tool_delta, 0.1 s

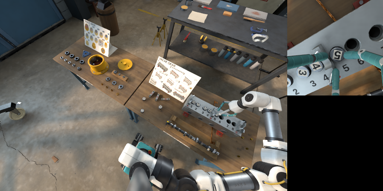R 593 829 255, -5 100 4, -6 4 -100, 34, tips 0 -22 198, 22 13 199, -19 12 199. Base. Camera 1011, -1 90 44, 100 1 0

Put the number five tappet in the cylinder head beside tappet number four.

R468492445500500500502t500500500i500499500m497501500 B500500500
